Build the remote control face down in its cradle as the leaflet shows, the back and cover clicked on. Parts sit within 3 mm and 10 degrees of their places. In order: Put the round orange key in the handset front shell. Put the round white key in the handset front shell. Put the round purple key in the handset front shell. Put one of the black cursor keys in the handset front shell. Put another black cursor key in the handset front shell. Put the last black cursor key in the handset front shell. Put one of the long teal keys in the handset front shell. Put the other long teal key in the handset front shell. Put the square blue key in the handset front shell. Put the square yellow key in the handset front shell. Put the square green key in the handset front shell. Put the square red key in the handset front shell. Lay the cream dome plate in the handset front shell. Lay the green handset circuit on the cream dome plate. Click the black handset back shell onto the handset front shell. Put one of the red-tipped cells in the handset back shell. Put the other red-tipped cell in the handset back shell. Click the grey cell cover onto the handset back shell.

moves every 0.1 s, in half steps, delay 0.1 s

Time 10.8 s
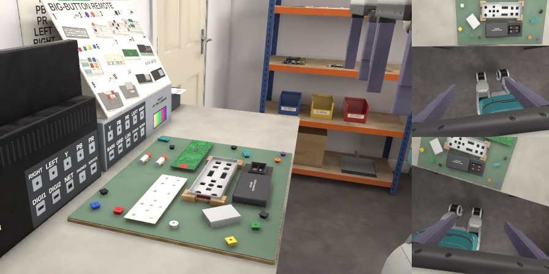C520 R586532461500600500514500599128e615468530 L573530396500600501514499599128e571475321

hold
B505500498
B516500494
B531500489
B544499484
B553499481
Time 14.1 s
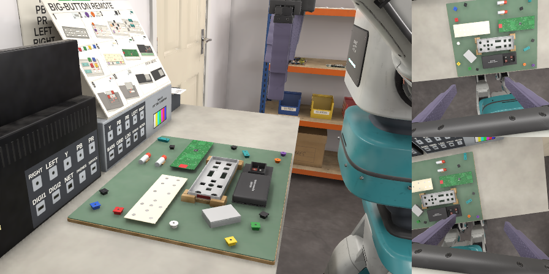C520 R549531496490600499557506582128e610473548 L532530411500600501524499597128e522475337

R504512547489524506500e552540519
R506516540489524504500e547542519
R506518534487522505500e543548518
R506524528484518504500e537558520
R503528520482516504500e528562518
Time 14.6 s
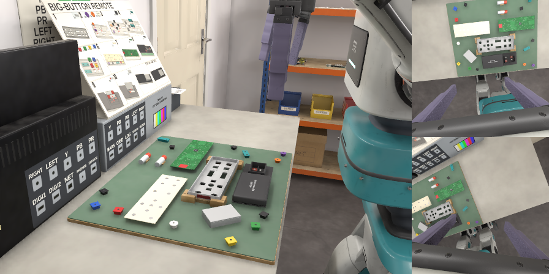C520 R551535508483598491573519566128e624485553 L532530411500600501524499597128e522475337

R501532508482512502500e521564518
R499534498482508502500e510568516
R495536487481506501500e499568515
R492536477481502501500e490564512
R490534467483496500500e479562512
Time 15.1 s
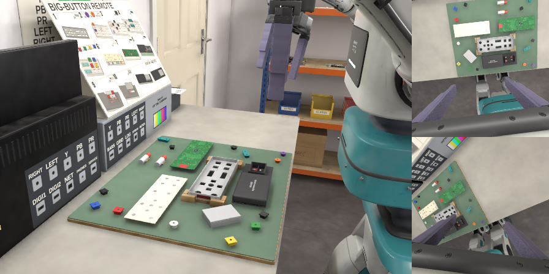C520 R550543509478594475578532553128e628504558 L532531411500600501524499597128e522475337

R489532457483492500500e465562510
R488532449485488499500e456558508 Le499500498
R488528443489486498500e445550507
R488524438493482498500e436542504
R493524434496480499500e436532500
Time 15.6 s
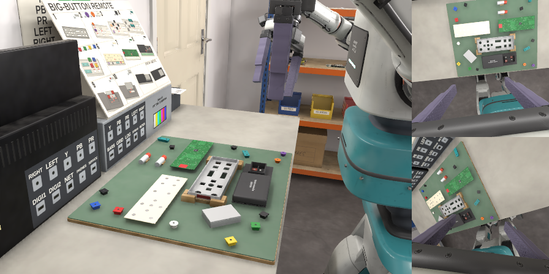C520 R547552497481590459574540554128e618521561 L532530411500600501524499597128e522475337

R496522436497478499500e435524498
R499520439502478499500e432512495
R503520444506478500500e431500491
R504520447508476499500e433492490
R507520455511476500500e433486486
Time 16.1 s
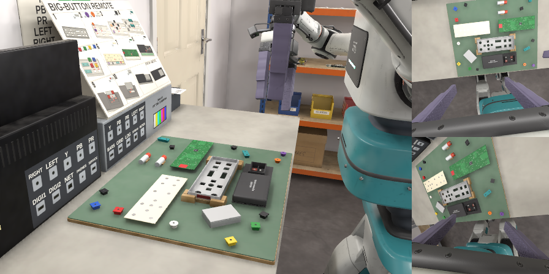C520 R545558480491590457562539569128e599526560 L532530411500600501524499597128e522475337

R510520462513478500500e440478486
R512520468515480501500e443472484
R511520477518480502500e444468480
R510520486518482502500e450466480
R510520492518484502500e458464479 Le500500500
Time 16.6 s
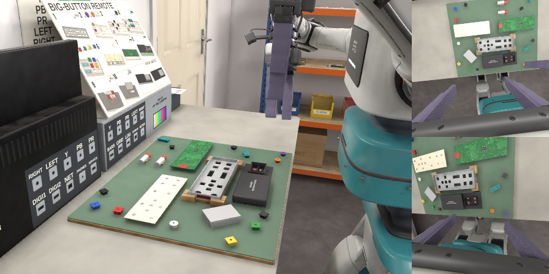C520 R548564470499595469545528585128e581519556 L532531411500600501524499597128e522475337

R508520497518486502500e462464478
R505518502518488502500e470462481
R506516506518490502500e474460480
R505514509518492502500e477464483
R502510510516492503500e479470482
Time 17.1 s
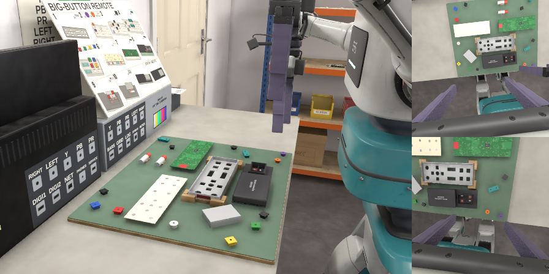C520 R550569470501599486534513593128e571509551 L532531411500600501524499597128e522476337

R502510510513494502500e484474485
R502508510511496502500e490476491
R501506508509496501500e491486493
R500504506e495492491
R499502504503498501500e498494494
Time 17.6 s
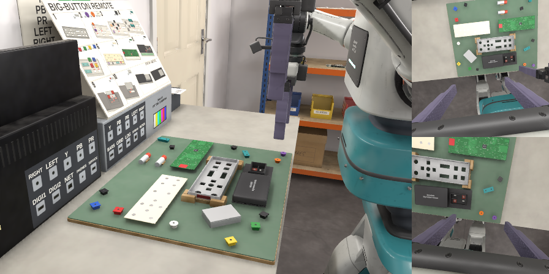C520 R550572472500600499528501596128e567502547 L532530411500600501524499597128e522475337

Re501494497
R500500500
hold
hold
R492556503502502499460 L499514496500490500460
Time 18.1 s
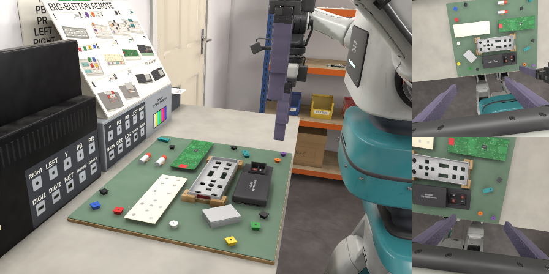C520 R550572473500600500528500596128e567501546 L532530411500600501524499597128e522475337

R489604504502502499460 L497532491500478500460
R492580503500500500460 L491562482500458500460
L489586474500440500500
R499502498500500500460 L488600468500430500500
R499500498500500500460 L488606466500426500460e502530470
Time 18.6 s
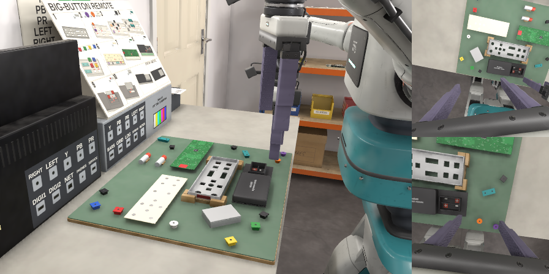C520 R549587473500600500528500596087e564510546 L530546406500600500487500599096e522479332

R500500500500500500460 L486608469500424500460e500530472
R503500501500500500466 L488608468500424500460
L488602468501428502460
L490592472499434503467
L492568479498452501500
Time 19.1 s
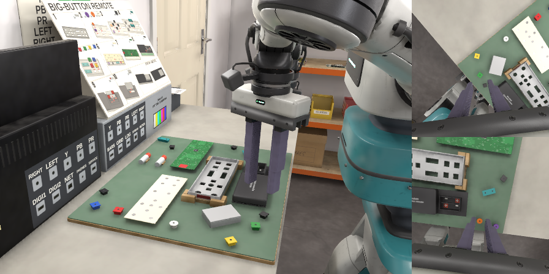C520 R549587473500600500528500596025e564510546 L526578397500600500422500563025e521492324

L494542489500470500500
L496518495501486502500
hold
L500498500500500500500
hold
